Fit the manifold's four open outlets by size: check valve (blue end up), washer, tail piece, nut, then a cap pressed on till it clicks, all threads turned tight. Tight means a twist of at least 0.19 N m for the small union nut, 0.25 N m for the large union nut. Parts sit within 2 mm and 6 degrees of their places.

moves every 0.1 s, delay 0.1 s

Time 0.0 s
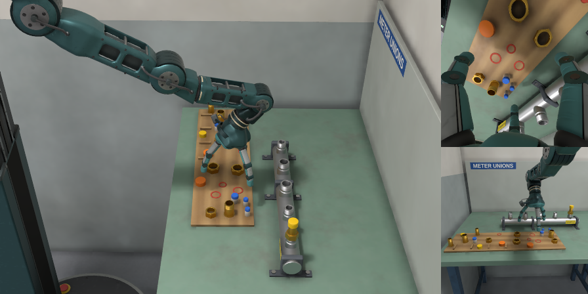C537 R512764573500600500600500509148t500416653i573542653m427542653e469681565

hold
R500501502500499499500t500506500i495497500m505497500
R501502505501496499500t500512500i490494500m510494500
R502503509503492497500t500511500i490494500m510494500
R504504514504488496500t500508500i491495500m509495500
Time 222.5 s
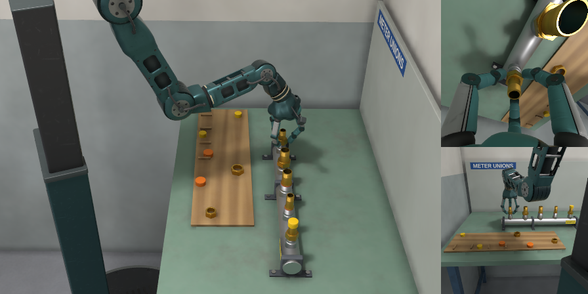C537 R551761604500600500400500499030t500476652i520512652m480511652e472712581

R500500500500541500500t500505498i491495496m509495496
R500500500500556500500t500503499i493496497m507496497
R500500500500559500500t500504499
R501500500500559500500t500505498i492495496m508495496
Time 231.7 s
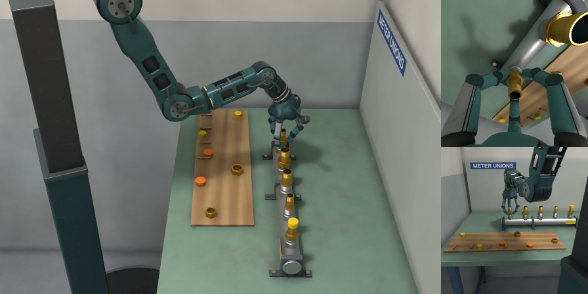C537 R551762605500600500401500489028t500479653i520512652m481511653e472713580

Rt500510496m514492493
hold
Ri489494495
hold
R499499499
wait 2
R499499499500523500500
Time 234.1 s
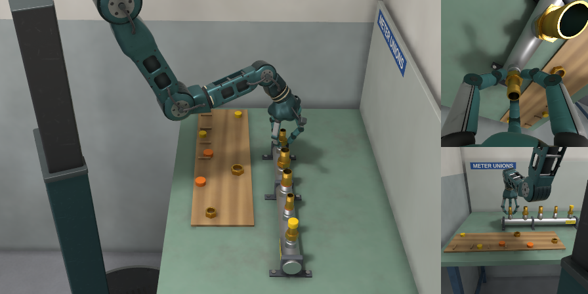C537 R550762604499600500400499510029t500476653i519511653m479512653e472712581

R501500501500559500500t500509497
R501500500500559500500i491495495m510494495
R501499500499552500500t500507497i492496496m508495496
R501499500499518500500t500502499i498499499m503498499
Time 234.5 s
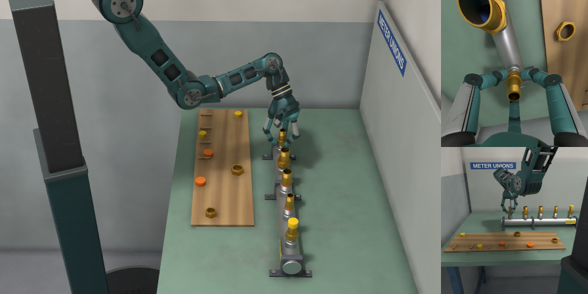C537 R550762604500600501440499580027t500478652i518510652m481511652e479708588

R501499500500480500500t500499500i501500500m499500500
R500499500500454500500t500498500i501500500m499501500
R499500499500445500500t500497500i501501500m498501500
R499500499500442500500t500497500i502501500m497502500
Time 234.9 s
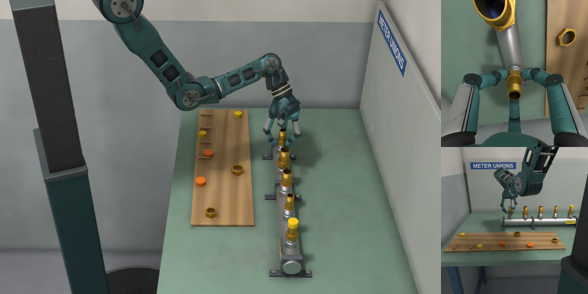C537 R551762605499600500419500558030t500476652i520511652m480512652e478708587

R500500499500445500500t500503500i498499500m500500501
R501500500501459499500t500502499i498499499m502499499
R501500500501479499500t500505498i494496497m507496497
R500501500500512500500t500507497i490494495m511494495
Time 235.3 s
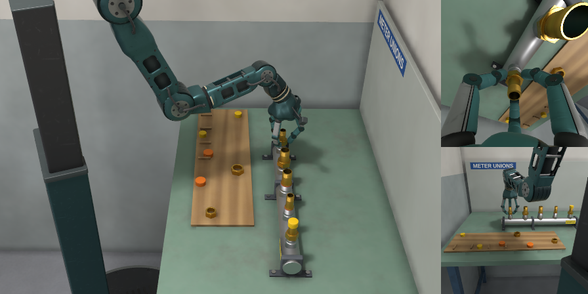C537 R551762604500600500400500495030t500477652i519511652m479512652e472712581

R499501500500541500500
R500500500500556500500t500504499i494496498m507496498
R500500500500559500500m507496497
R500500500499559500500t500505498i492496497m508495496
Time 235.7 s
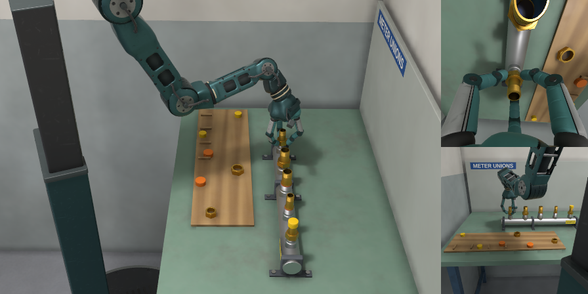C537 R550762604500600501413499549026t500478651i518510651m481511652e475711584

R500500500499552500500i494496497m507496497
R501500500500518500500t500502499i498499499m502499499
R500500500500480500500t500499500i501500500m499500500
R500500500500454500500t500498500i501501500m498501500
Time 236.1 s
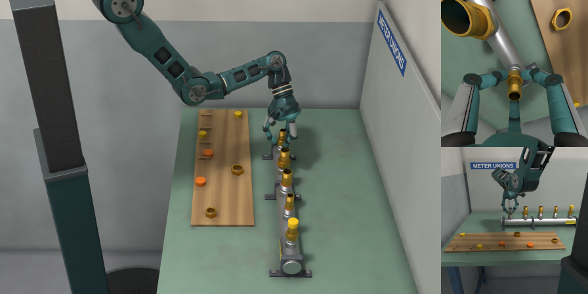C537 R551762604500600500449500586027t500478651i519511651m481511652e482706590

R500499499500445500500t500497500i501501500m498501500
R500499499500442500500t500497500i502501500m498501500
R500500500500444500500t500499501i499500500m501500500
R501500500501459499500t500504499i494497498m506496498
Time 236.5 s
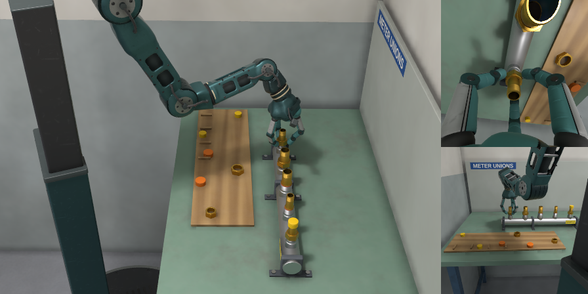C537 R550762604499600500402499521033t500474652i521512652m478513652e474711584

R501500499501480499500t500509498i489494496m511494496
R500500499500513500500t500509497i489494495m511494495
R500500500500541500500
R500500500500556500500t500504498i493496496m508495496
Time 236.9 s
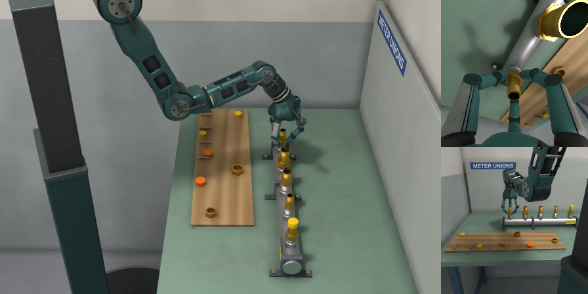C537 R550762604500600500401500510026t500478651i518510651m481511651e472712581

R500500500500558500500t500505498i491495496m509495496
R500500500499559500500t500506498
R500500500499552500500t500504498i493496497m507496497
R501499500499518500500t500501499i498499499m502499499
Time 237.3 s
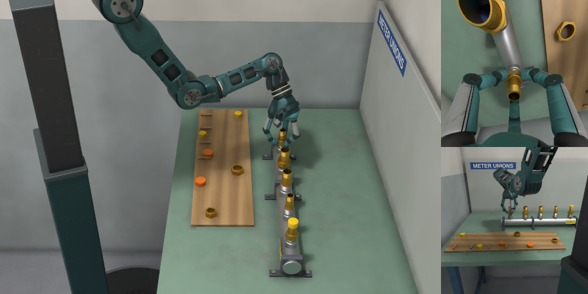C537 R550762604500600500440500580026t500478651i518510651m481511651e479708588

R500500500500480500500t500499500i501500500m499500500
R500500499501454500500t500498500m499501500
R499500499501445500500t500498500i501501500m498501500
R500499499500442500500t500498500i502501500m498501500
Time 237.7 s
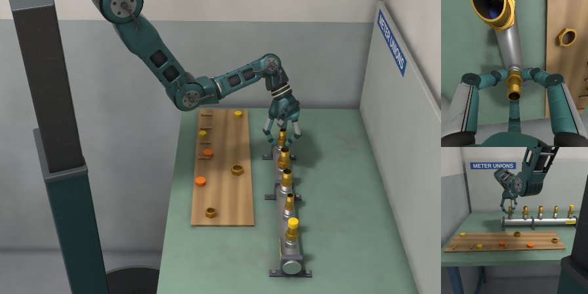C537 R550762604500600500419499558030t500476651i520511651m480512651e478708587

R501500500500444500500t500497501i501501501m499501501
R501500500500459499500t500502500i496498499m505497499
R501500500501476499500t500507498i491495496m509495496
R500500500501489499500t500509497i488493495m511493495
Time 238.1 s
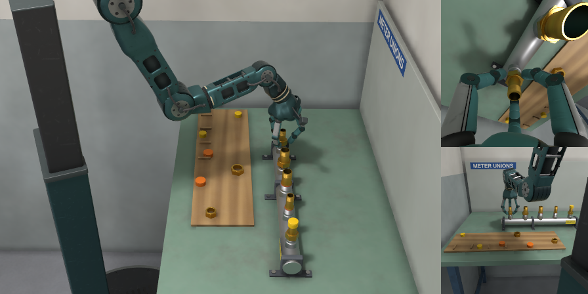C537 R551762604500600500400500499032t500474652i520512652m479512652e472712581

Ri490494496
Rt500503500i494496498m506497498
hold
Rt500503499
hold
R500500500500512501500
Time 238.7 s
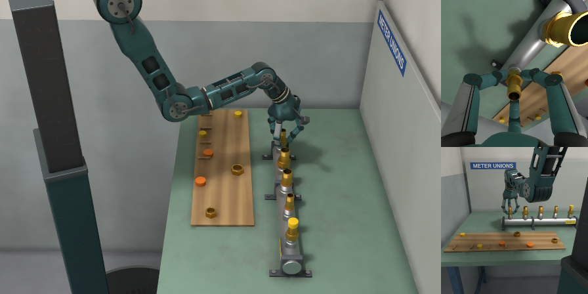C537 R551762604500600500401500489026t500478651i518510651m481511651e471713580

R500500500500535501500
R500500500499552501500
R500500500499558500500i493496497m507496497
R500500500499559500500t500505498i492496496m508495496
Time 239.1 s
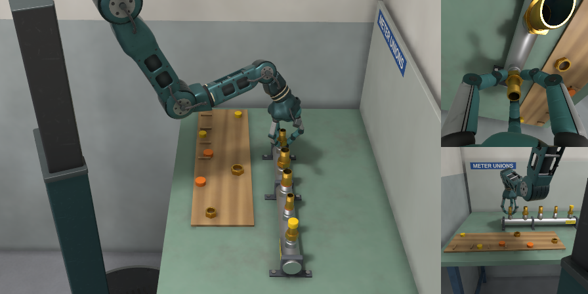C537 R550762604499600500405499530026t500478651i518510651m481511651e474711583

R500500500500559500500t500506498i490495496m509495496
R501500500500537500500t500503499i495497498m505497498
R501499500499498500500t500499500i500500501m500500501
R500499500500464500500i501500500m499501500
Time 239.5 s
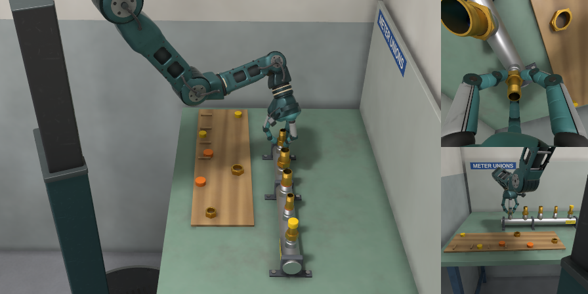C537 R550762604500600501448499585026t500478651i518510651m481511651e483705590

R500500499501447500500t500498500i501501500m498501500
R500500499501443499500t500498500i502501499m498501500
R500500499500442499500t500497500m498501500
R500500500500451499500t500498501
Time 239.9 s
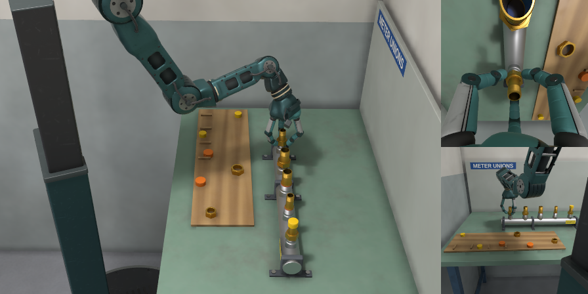C537 R550762604499600500409499540032t500475651i521512652m478513652e475710584

R501500500501467499500t500503500i495497499m505497499
R501500500501496500500t500508498i490494497m509495497
R499501500500528500500t500500501i501501501m500500501
R500500500500550500500t500498501i502501501
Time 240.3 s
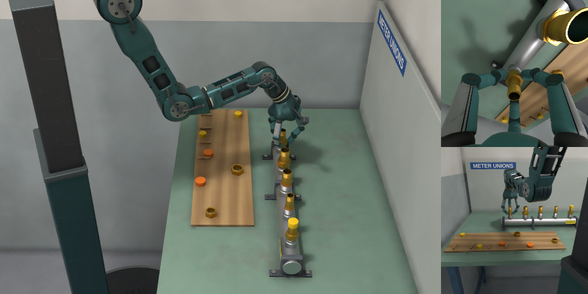C537 R551762604500600500400500496027t500477651i518510651m480511651e472712581

R500500501500558500500t500502499i498499499m503498499
R501500501499559500500t500508497i491495496m509495496
R501500501499559500500t500510496i488493495m513493494
R501499500499537500500t500504499i495497498m506497498
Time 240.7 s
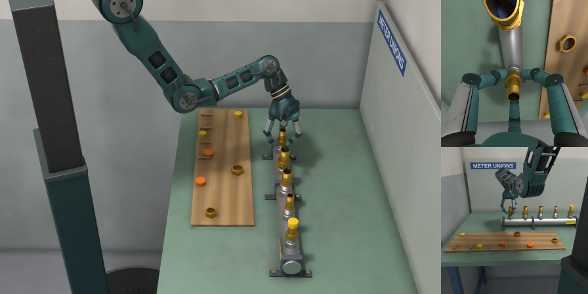C537 R550762604500600501425499566030t500476652i519511651m480512652e478709587

R501499500500498500500t500499501i501501501m499501501
R500499500500465500500t500497500i502501500m498501500
R500500499500448500500t500496500i502501500m497502500
R500500499500443500500t500496500i502501500m497502500
